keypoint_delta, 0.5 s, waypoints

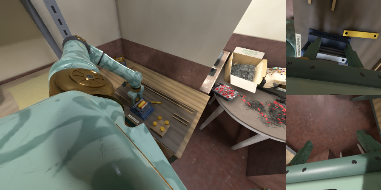R 375 461 -75, 1 100 0, -51 1 86, 110. L -45 560 447, 0 100 0, 62 0 79, 60. Base. Head 60 48. Camera 1438, 0 74 67, 100 0 0

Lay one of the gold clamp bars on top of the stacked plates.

R500500500 L512497570515500543486501458 B500500500 E499500
